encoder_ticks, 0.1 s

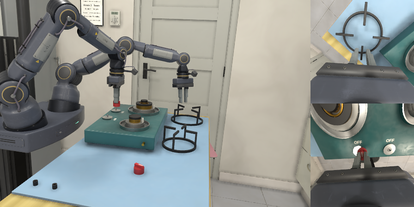R joints -40 45 13 91 -25 63 62, 361 113 992, 0 -1 -100, 7 -100 1, 9. L joints 5 57 -18 39 2 76 -62, 665 337 971, 9 -11 -99, -74 -67 0, 23. Torso joints 530. Base. Camera 763 -989 1274, -18 95 -24, 98 20 5
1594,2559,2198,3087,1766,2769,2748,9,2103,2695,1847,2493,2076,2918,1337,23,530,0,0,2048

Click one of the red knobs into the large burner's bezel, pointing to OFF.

1577,2578,2196,3079,1773,2757,2777,0,2103,2695,1848,2493,2076,2918,1337,23,530,0,0,2048
